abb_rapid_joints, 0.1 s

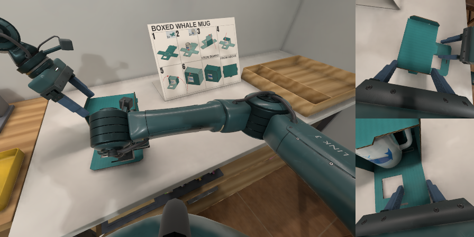R joints 81 -5 -87 102 -129 96 90, 394 133 18, 50 12 -86, 23 -97 0, 59. L joints 77 62 -58 97 -75 90 -40, 481 265 119, 11 -45 -89, -97 -24 0, 87. Torso joints 246. Base. Camera 113 -1 381, 74 -1 -67, -1 -100 0
T_ROB_R: MoveAbsJ [80.7,-4.7,-87.3,101.9,-129.4,95.9,89.8], vmax, fine, tool0;
T_ROB_R: g_MoveTo 59.2;
T_ROB_L: MoveAbsJ [77.3,61.7,-58.1,96.9,-75.4,90.1,-39.8], vmax, fine, tool0;
T_ROB_L: g_MoveTo 87.4;
Set_torso [246.1];
Set_base [0.0,0.0,0.0];

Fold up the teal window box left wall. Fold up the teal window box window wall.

T_ROB_R: MoveAbsJ [81.6,-5.2,-83.6,98.1,-123.2,96.6,85.3], vmax, fine, tool0;
T_ROB_R: g_MoveTo 48.4;
T_ROB_L: MoveAbsJ [77.0,61.7,-58.2,96.9,-75.3,89.8,-40.0], vmax, fine, tool0;
T_ROB_L: g_MoveTo 77.1;
Set_base [-0.1,-0.3,0.0];
